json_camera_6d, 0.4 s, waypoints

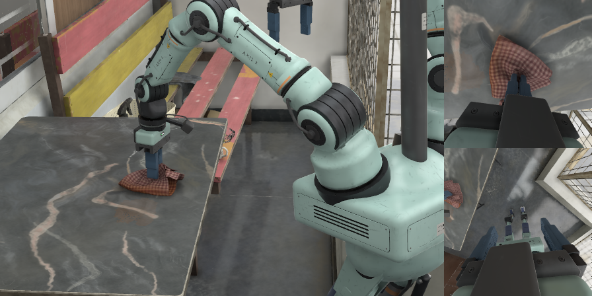R 171 -288 1855, 3 92 39, 80 -26 55, 94. L -169 60 1843, -1 91 41, 38 -37 85, 7. Camera 1565, -3 -92 -39
{"right": {"position": [0.171, -0.288, 1.855], "rotation": [-0.604, -0.294, 0.741, 0.796, -0.261, 0.546], "gripper": 0.094}, "left": {"position": [-0.169, 0.060, 1.843], "rotation": [-0.925, -0.163, 0.342, 0.379, -0.375, 0.846], "gripper": 0.007}}

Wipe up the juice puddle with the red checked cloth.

{"right": {"position": [0.171, -0.288, 1.854], "rotation": [-0.604, -0.291, 0.742, 0.796, -0.261, 0.546], "gripper": 0.094}, "left": {"position": [-0.170, -0.028, 1.904], "rotation": [-0.830, -0.413, 0.374, 0.534, -0.397, 0.746], "gripper": 0.006}}
